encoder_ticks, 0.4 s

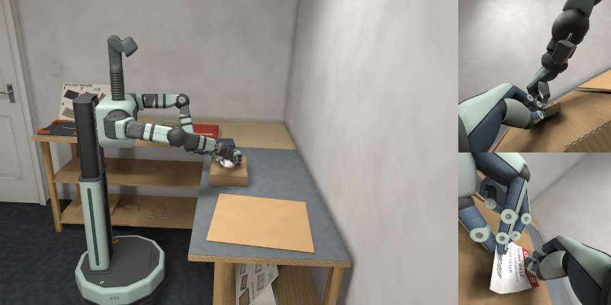R joints 91 28 64 73 8 -3 -84, 661 -54 73, 27 24 -93, 64 68 36, 0, tips 12 37 103, 19 43 105, 3 42 105, -11 42 102. L joints 97 6 26 96 -49 62 -56, 583 -39 89, 59 -51 -63, -72 2 -69, 0, tips 14 -34 104, 20 -41 105, 5 -45 104, -9 -36 46. Torso joints 741. Base. Camera 367 -1722 831, 14 91 -38, 99 -13 5
3086,2370,2778,2883,2134,2015,1091,0,12,37,103,19,43,105,3,42,105,-11,42,102,3156,2111,2342,3141,1485,2751,1416,0,14,-34,104,20,-41,105,5,-45,104,-9,-36,46,741,0,0,2048

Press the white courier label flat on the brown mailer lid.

3082,2368,2776,2877,2132,2012,1090,0,17,67,87,16,23,96,4,32,100,-11,42,102,3156,2113,2344,3140,1489,2748,1418,0,17,-45,101,18,-36,103,5,-43,104,-9,-36,47,741,0,0,2048
